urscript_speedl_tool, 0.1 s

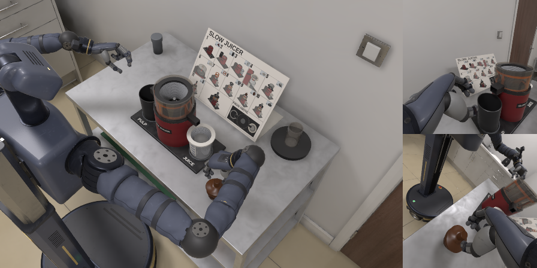R 62 1123 646, 0 100 0, -86 0 52, 38, tips 15 21 125, 24 73 126, 6 73 125, -10 40 66, -21 39 60. L -296 1013 1081, 57 72 -40, -79 35 -50, 28, tips 15 -25 124, 24 -68 126, 6 -68 125, -10 -40 66, -22 -39 60. Base. Camera 1245, 1 80 60, 100 -1 0

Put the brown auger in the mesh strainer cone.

speedl(in_tool([0.000, 0.001, 0.084, 0.00, 0.00, 0.00]), a=5) # right
rq_move(178) # right
set_thumb([0.000, 0.012, 0.000]) # right
set_index([0.000, -0.025, 0.000]) # right
set_middle([0.000, -0.020, 0.000]) # right
set_ring([0.000, 0.000, 0.000]) # right
set_little([0.000, 0.000, 0.000]) # right
speedl(in_tool([0.000, 0.000, 0.000, 0.00, 0.00, 0.00]), a=5) # left
rq_move(182) # left
set_thumb([0.000, 0.000, 0.000]) # left
set_index([0.000, 0.000, 0.000]) # left
set_middle([0.000, 0.000, 0.000]) # left
set_ring([0.000, 0.000, 0.000]) # left
set_little([0.000, 0.000, 0.000]) # left
set_base([0.000, 0.000, 0.00])
